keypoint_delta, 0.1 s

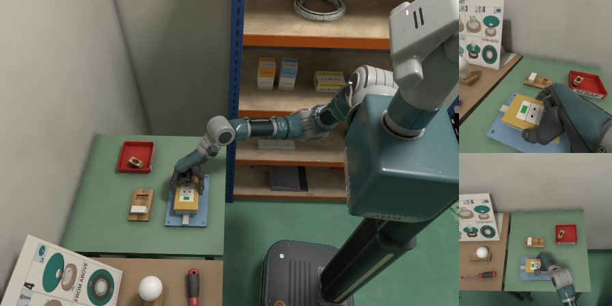R -112 934 528, 1 84 -55, -100 2 2, 44, tips 16 8 125, 15 89 125, 7 45 63, -10 43 56, -22 41 51. Camera 992, 2 81 59, 100 -2 0

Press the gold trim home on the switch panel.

R499502499484500500514499499t501531495i502467495m500500500r500500500l500500500
